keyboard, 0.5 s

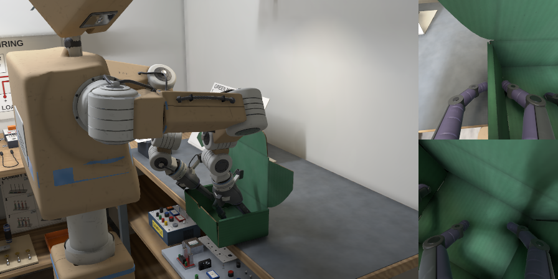R 63 641 1209, 23 93 28, 79 -1 -62, 70, tips 0 -43 146, 0 43 146. L -6 624 1351, 64 71 30, 43 0 -90, 22, tips 0 33 147, 0 -6 145. Base. Camera 659, -1 30 95, 100 2 0

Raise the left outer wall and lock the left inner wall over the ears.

R> x1 L> a2 w4 x19 thumb 0 -24 -9 index 0 27 -18
